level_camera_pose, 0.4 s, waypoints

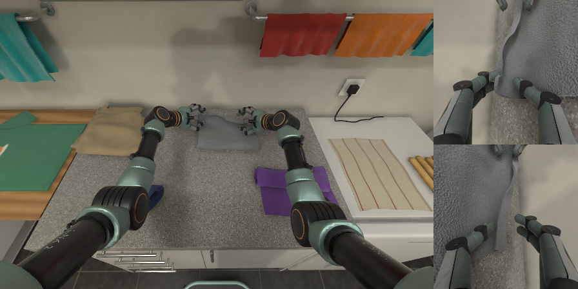R 109 580 614, -50 56 66, 0 -76 65, 37, tips 0 -29 147, 12 23 149, -12 27 148. L -63 578 632, 59 52 62, 0 77 -64, 24, tips 0 20 146, 12 -17 147, -12 -25 148. Base. Head 0 50. Camera 778, 0 77 64, 100 0 0
R527645404450556566500424565037t500500500i500500500m500500500 L484644408559552562500577436024t500500500i500500500m500500500 B500500500 E500500

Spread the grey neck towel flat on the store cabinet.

R527641404450556566500424565086t500477498i500527497m500524498 L484641409559552562500577436086t500532499i500467499m500474499 E500499
